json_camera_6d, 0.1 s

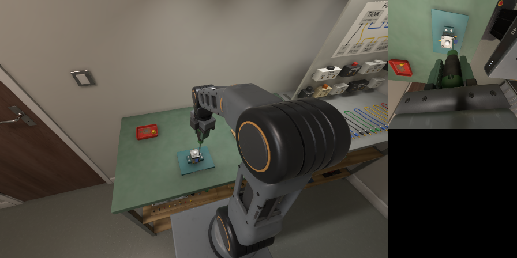R 34 17 636, 0 69 73, 56 60 -57, 31. Base. Head -15 47. Camera 715, 0 -68 -73
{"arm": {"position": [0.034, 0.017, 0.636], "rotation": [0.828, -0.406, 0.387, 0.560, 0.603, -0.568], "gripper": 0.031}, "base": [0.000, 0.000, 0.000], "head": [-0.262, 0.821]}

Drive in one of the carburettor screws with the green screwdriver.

{"arm": {"position": [0.036, 0.022, 0.636], "rotation": [0.997, -0.053, 0.047, 0.071, 0.725, -0.685], "gripper": 0.024}, "base": [0.000, 0.000, 0.000], "head": [-0.262, 0.821]}
